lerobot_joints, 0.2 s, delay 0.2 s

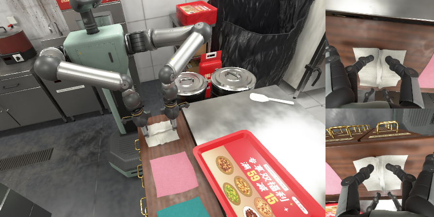R joints 108 -13 -115 85 -56 17 11, 453 169 21, 1 12 -99, -100 0 -1, 27, tips 0 -23 145, 23 100 131, 0 22 147, -23 100 131. L joints 112 59 -122 119 -73 3 -32, 447 314 20, 0 -1 -100, 100 1 0, 26, tips 0 22 145, 23 -98 133, 0 -22 146, -23 -99 132. Torso joints 636. Camera 1073 215 729, -74 7 -67, 19 98 -11
{"right_j1.pos": 107.5, "right_j2.pos": -12.7, "right_j3.pos": -114.7, "right_j4.pos": 85.3, "right_j5.pos": -55.6, "right_j6.pos": 17.5, "right_j7.pos": 11.4, "right_grip.pos": 21, "right_thumb_x.pos": 0.0, "right_thumb_y.pos": -22.9, "right_thumb_z.pos": 145.0, "right_index_x.pos": 23.0, "right_index_y.pos": 100.3, "right_index_z.pos": 131.2, "right_middle_x.pos": 0.0, "right_middle_y.pos": 21.7, "right_middle_z.pos": 146.5, "right_ring_x.pos": -23.0, "right_ring_y.pos": 100.3, "right_ring_z.pos": 131.2, "left_j1.pos": 111.9, "left_j2.pos": 58.8, "left_j3.pos": -121.8, "left_j4.pos": 119.2, "left_j5.pos": -73.1, "left_j6.pos": 3.3, "left_j7.pos": -31.7, "left_grip.pos": 21, "left_thumb_x.pos": 0.0, "left_thumb_y.pos": 22.2, "left_thumb_z.pos": 144.6, "left_index_x.pos": 23.0, "left_index_y.pos": -98.4, "left_index_z.pos": 132.9, "left_middle_x.pos": 0.0, "left_middle_y.pos": -21.5, "left_middle_z.pos": 146.3, "left_ring_x.pos": -23.0, "left_ring_y.pos": -99.2, "left_ring_z.pos": 132.3, "t1.pos": 635.7}

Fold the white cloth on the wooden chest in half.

{"right_j1.pos": 106.9, "right_j2.pos": -11.3, "right_j3.pos": -113.6, "right_j4.pos": 86.3, "right_j5.pos": -51.4, "right_j6.pos": 15.0, "right_j7.pos": 13.0, "right_grip.pos": 26, "right_thumb_x.pos": 0.0, "right_thumb_y.pos": -26.4, "right_thumb_z.pos": 144.3, "right_index_x.pos": 23.0, "right_index_y.pos": 102.8, "right_index_z.pos": 129.1, "right_middle_x.pos": 0.0, "right_middle_y.pos": 24.7, "right_middle_z.pos": 146.4, "right_ring_x.pos": -23.0, "right_ring_y.pos": 102.8, "right_ring_z.pos": 129.1, "left_j1.pos": 111.9, "left_j2.pos": 60.9, "left_j3.pos": -120.5, "left_j4.pos": 119.0, "left_j5.pos": -71.2, "left_j6.pos": 6.2, "left_j7.pos": -34.5, "left_grip.pos": 26, "left_thumb_x.pos": 0.0, "left_thumb_y.pos": 25.7, "left_thumb_z.pos": 144.3, "left_index_x.pos": 23.0, "left_index_y.pos": -103.6, "left_index_z.pos": 127.9, "left_middle_x.pos": 0.0, "left_middle_y.pos": -24.6, "left_middle_z.pos": 146.4, "left_ring_x.pos": -23.0, "left_ring_y.pos": -102.7, "left_ring_z.pos": 129.3, "t1.pos": 635.1}
